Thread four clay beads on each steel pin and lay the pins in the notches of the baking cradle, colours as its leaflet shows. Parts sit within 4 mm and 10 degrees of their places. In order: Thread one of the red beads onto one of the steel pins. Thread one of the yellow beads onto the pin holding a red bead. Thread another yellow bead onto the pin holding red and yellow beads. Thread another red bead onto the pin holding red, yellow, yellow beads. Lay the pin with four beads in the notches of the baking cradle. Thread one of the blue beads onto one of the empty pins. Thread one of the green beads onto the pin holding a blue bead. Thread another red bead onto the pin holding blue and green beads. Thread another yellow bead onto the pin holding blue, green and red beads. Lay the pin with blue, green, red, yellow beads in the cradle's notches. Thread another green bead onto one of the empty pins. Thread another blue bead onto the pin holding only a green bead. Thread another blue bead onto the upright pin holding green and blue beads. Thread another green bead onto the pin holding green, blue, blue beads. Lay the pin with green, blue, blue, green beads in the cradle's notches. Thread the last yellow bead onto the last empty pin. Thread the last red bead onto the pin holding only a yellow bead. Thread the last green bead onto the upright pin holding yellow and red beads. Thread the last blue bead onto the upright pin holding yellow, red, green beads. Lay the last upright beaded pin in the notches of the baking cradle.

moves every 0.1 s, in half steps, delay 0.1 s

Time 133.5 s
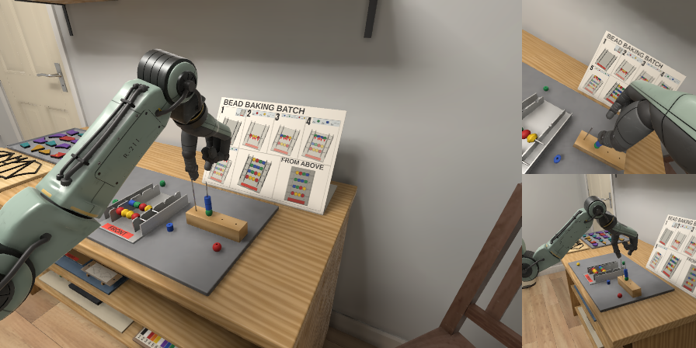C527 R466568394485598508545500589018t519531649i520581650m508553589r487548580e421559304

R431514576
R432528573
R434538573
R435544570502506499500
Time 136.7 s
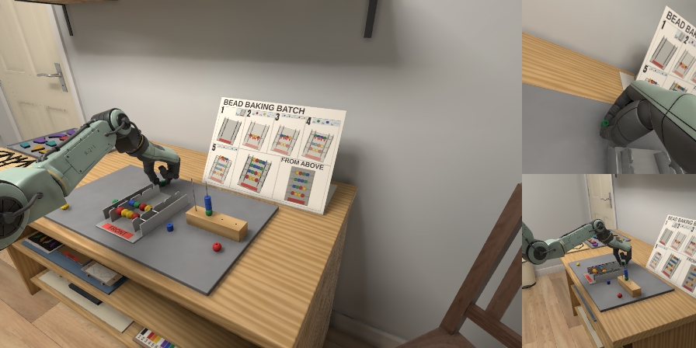C527 R424603440488598513573500568003t519541649i521572650m508553582r487548574e403554323

R544438475500494500500
R562442464498490501500m500500498r499501498
R568448458498488501500
R571452453500490500500
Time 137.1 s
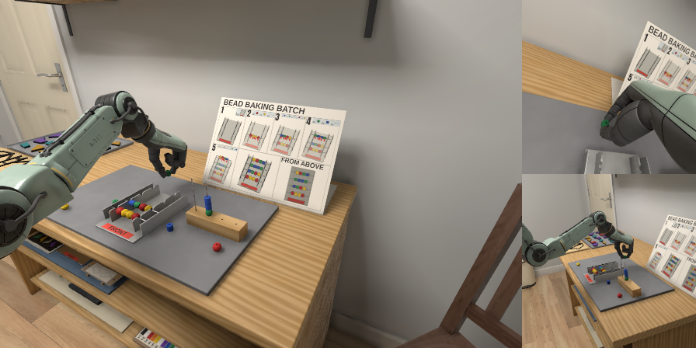C527 R433590435488599512570500572002t519541649i521572650m508553580r487549571e407555321

R569456449500490500500
R566458446498488501500
R565458442498486501500
R564460439498486501500
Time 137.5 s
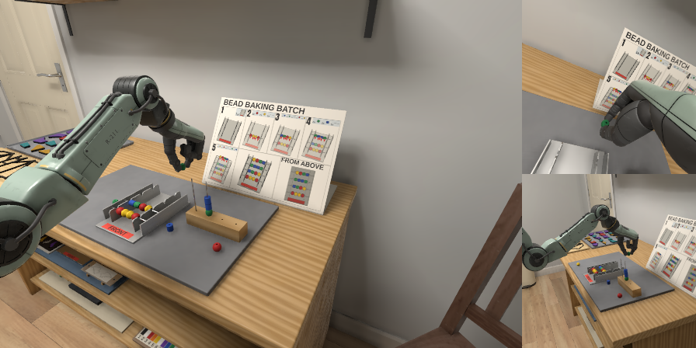C527 R448580423487598511563500578002t519541649i521572650m508553579r486550570e413557316

R561464435498488501500
R560466434500488500500
R557468430500488500500
R554472427498490501500
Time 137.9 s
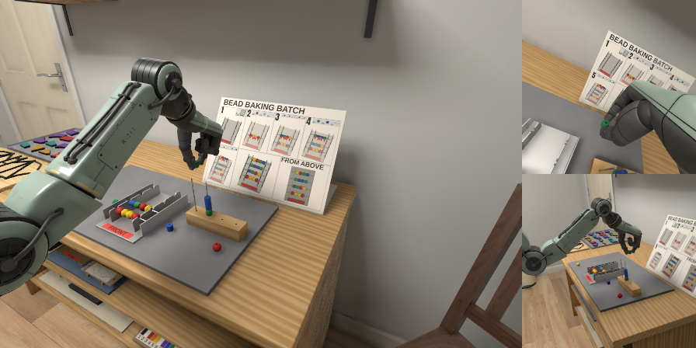C527 R462572409486598510555499584002t519541649i521572650m508553579r486550570e419558310

R550478422498490501500
R546486423498490501500
R536502437498492501500
R521516457498494501500
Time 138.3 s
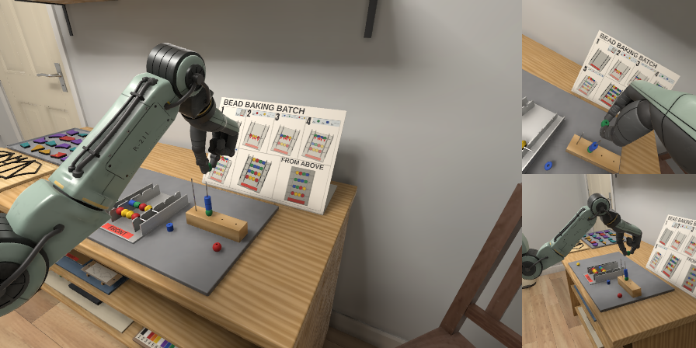C527 R473566392485598509548499588002t519541649i521572650m508553579r486550570e424558304

R509516478
hold
hold
R500500500t503507499
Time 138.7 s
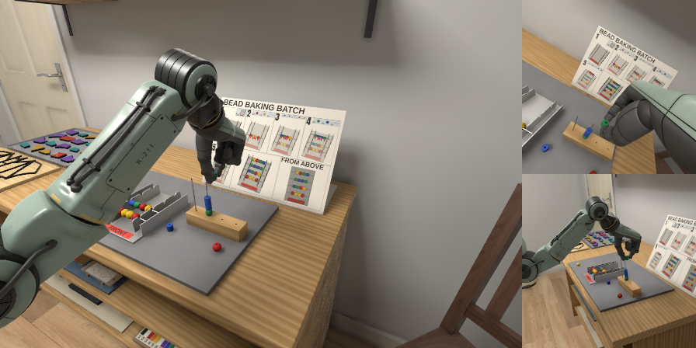C527 R476569386485598508545500589002t519541649i521572650m508553579r486550570e424559301

R498500501
R487500504
R474502511t501506498i501495499
R474504511t500505498i500496499m500500502r500500501
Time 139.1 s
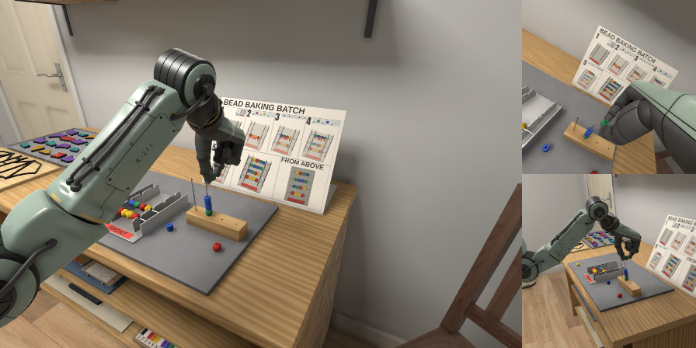C527 R475569386485598508546500589003t521541649i521572650m508553579r486550570e423559301

R485506505r500500502
R494508502t500504499m500500503
R499510503r501500502
R501512502
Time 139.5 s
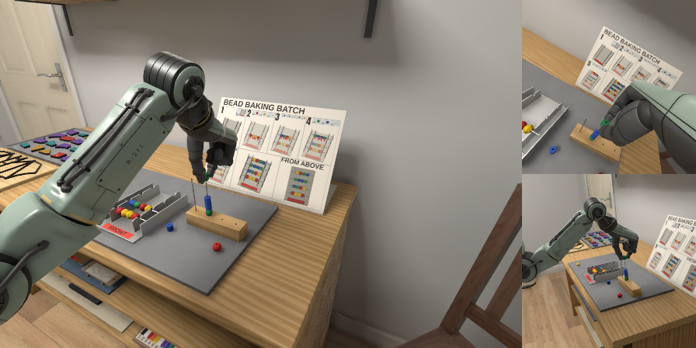C527 R471570388485599508545500589003t521541649i521573650m508553581r486550572e421560301

R500512500
R499508498
hold
hold
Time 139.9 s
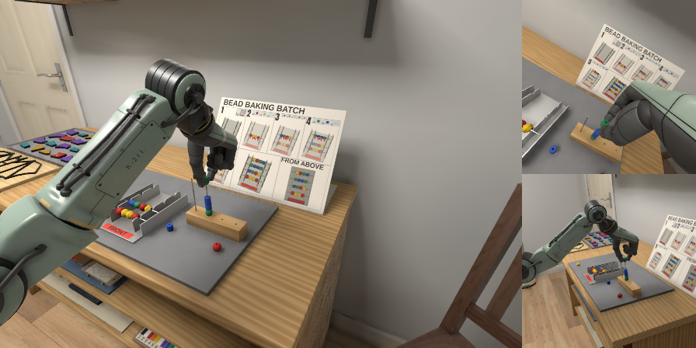C527 R471573388485599508545500589003t521541649i521573650m508553582r487550573e420560300

hold
R500518500t500502499i500497499
R500534500t500499500i500499500
R500538500i500501500
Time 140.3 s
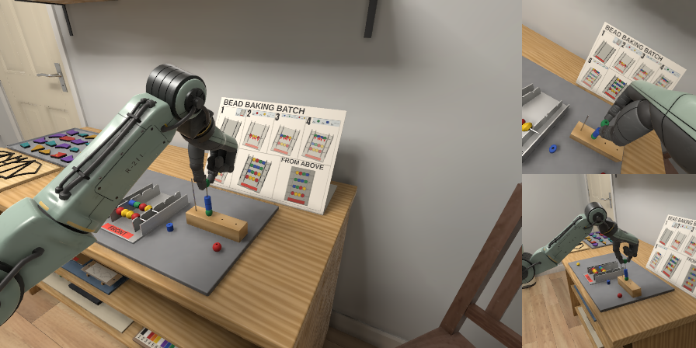C527 R471575388484598508545500589003t521541649i521573650m508553582r487550573e420561299

R500532500
R500520500t500499500i500502500
hold
Rt500495500i499505500
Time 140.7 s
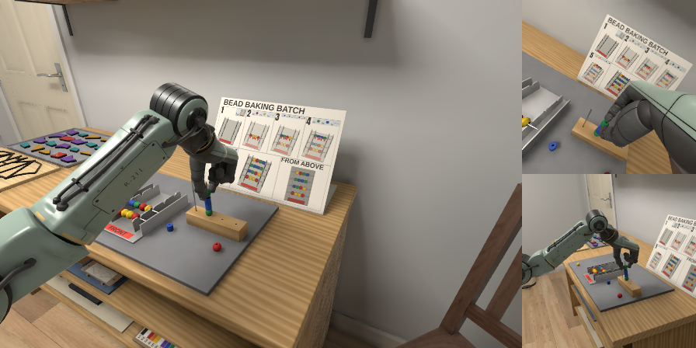C527 R471581388484598508545500589006t520539649i521574650m508553582r487550573e418562297

Rt500492500i499507500m500500503r500499503
Ri499505500r500499505
Rt499496500r500499505
Rt499501500i500499500m499500503r500499504
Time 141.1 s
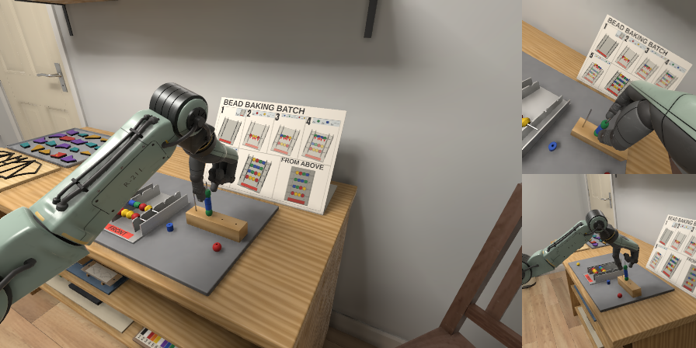C527 R471581388485598508545500589016t520532649i520580650m508553585r487549576e418562297

R496498501495500491500
R494498502489500480500m500500503
R493500504487500473500m500500502
R491500505485500469500m500500502
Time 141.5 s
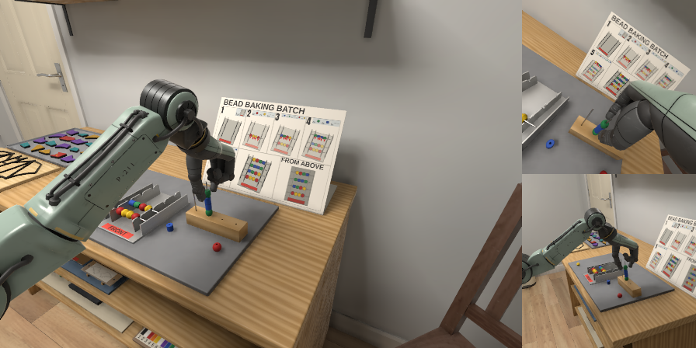C527 R471581388494600503546500589014t519533649i520580650m508553587r487548579e417562297

R493498504484500470500
R493500504484500470500m500500501
R493502504483500468500
R493504504483500468500
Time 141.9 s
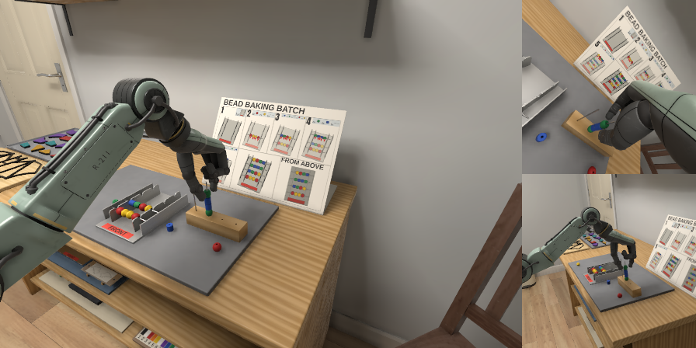C527 R470581389518598490546500589014t519533649i520579650m508553589r487548579e412562299

R493504504485500469500
R493504504485500469500
R492506503483500468500
R493506504484498470500
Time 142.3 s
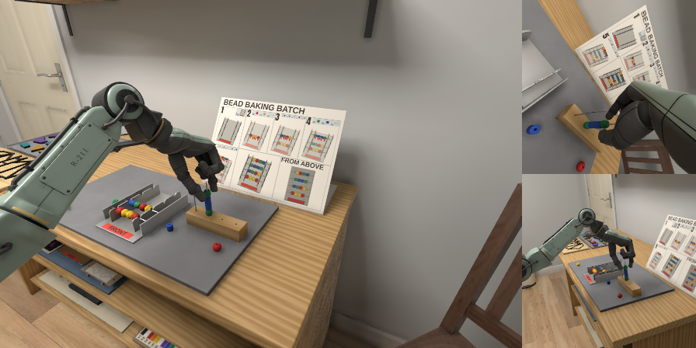C527 R470581389541588478546500589014t519533649i520579650m508553589r487548579e408563299

R493506504487498475500
R494504502491500480500
R498502501494500487500
hold
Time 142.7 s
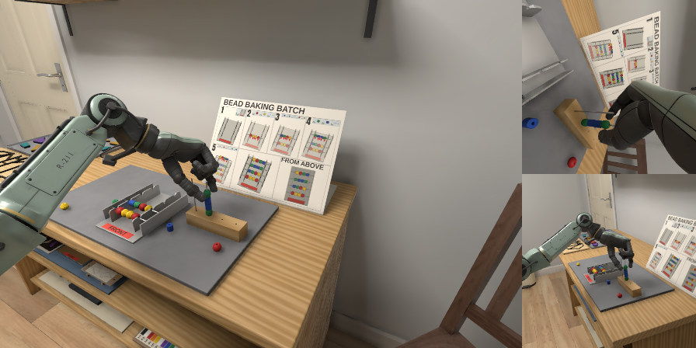C527 R469582389557577471546500589014t519533649i520579650m508553589r487548579e405563299

hold
Rt500502500i500497500
Rt500506500i501494500
Ri501493500
Rt500506500i501493500
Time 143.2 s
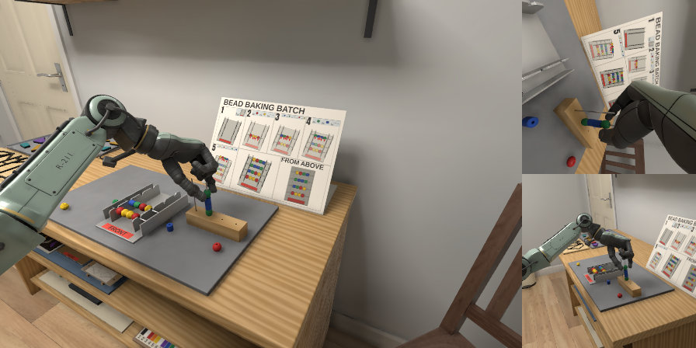C527 R470582389557577471545500589009t520537649i521576651m508553589r487548579e405563299

Rt500506500i501494500
Rt500501499i500498499
Rt501505498i501494498m500500499r500500499
Rt501508497i501492497m500500496r500500496
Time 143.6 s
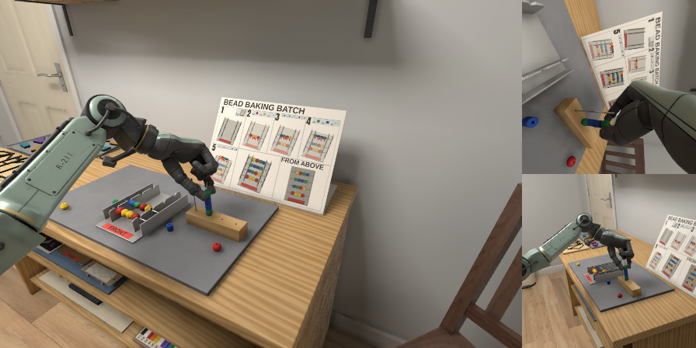C527 R470582389557577471545500589004t519539649i521572651m508553589r487548579e405563299

hold
Rm500500496r500500496
Rm500500496r500500497
R502500499501500502500m500500496r500500497
